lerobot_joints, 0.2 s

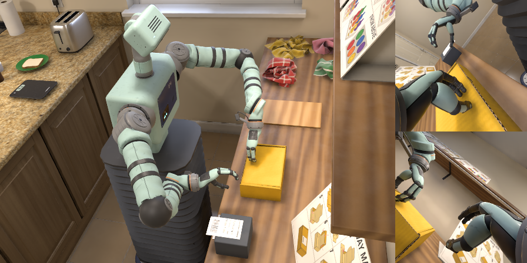R joints 54 68 -115 140 -32 -108 152, 349 -182 136, 79 22 -57, 55 16 82, 49, tips 13 9 104, 18 70 106, 3 70 105. L joints 66 45 -75 109 90 -52 -3, 397 15 81, 9 0 -100, -2 100 0, 20, tips 12 -23 104, 18 -56 105, 3 -56 105. Torso joints 313. Base. Camera 590 -1094 1162, -27 72 -64, 96 26 -11
{"right_j1.pos": 53.9, "right_j2.pos": 68.0, "right_j3.pos": -114.7, "right_j4.pos": 139.8, "right_j5.pos": -31.6, "right_j6.pos": -108.4, "right_j7.pos": 152.4, "right_grip.pos": 60, "right_thumb_x.pos": 12.7, "right_thumb_y.pos": 8.6, "right_thumb_z.pos": 104.3, "right_index_x.pos": 17.8, "right_index_y.pos": 69.9, "right_index_z.pos": 105.6, "right_middle_x.pos": 3.3, "right_middle_y.pos": 69.6, "right_middle_z.pos": 105.2, "left_j1.pos": 65.9, "left_j2.pos": 45.3, "left_j3.pos": -75.4, "left_j4.pos": 108.7, "left_j5.pos": 89.7, "left_j6.pos": -51.5, "left_j7.pos": -2.7, "left_grip.pos": 25, "left_thumb_x.pos": 12.0, "left_thumb_y.pos": -23.4, "left_thumb_z.pos": 104.5, "left_index_x.pos": 18.0, "left_index_y.pos": -56.0, "left_index_z.pos": 105.0, "left_middle_x.pos": 3.5, "left_middle_y.pos": -55.9, "left_middle_z.pos": 105.1, "t1.pos": 313.5, "forward.pos": 0.0, "left.pos": 0.0, "turn_left.pos": 0.0}

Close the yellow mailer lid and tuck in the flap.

{"right_j1.pos": 51.8, "right_j2.pos": 69.0, "right_j3.pos": -115.1, "right_j4.pos": 139.9, "right_j5.pos": -34.1, "right_j6.pos": -110.0, "right_j7.pos": 153.5, "right_grip.pos": 52, "right_thumb_x.pos": 12.7, "right_thumb_y.pos": 14.1, "right_thumb_z.pos": 104.3, "right_index_x.pos": 17.8, "right_index_y.pos": 65.4, "right_index_z.pos": 105.5, "right_middle_x.pos": 3.3, "right_middle_y.pos": 64.6, "right_middle_z.pos": 105.2, "left_j1.pos": 66.6, "left_j2.pos": 46.5, "left_j3.pos": -74.9, "left_j4.pos": 109.7, "left_j5.pos": 91.1, "left_j6.pos": -52.0, "left_j7.pos": -2.7, "left_grip.pos": 26, "left_thumb_x.pos": 13.5, "left_thumb_y.pos": -22.7, "left_thumb_z.pos": 104.4, "left_index_x.pos": 18.0, "left_index_y.pos": -56.1, "left_index_z.pos": 105.0, "left_middle_x.pos": 3.5, "left_middle_y.pos": -55.8, "left_middle_z.pos": 105.7, "t1.pos": 313.4, "forward.pos": 0.0, "left.pos": 0.0, "turn_left.pos": 0.0}
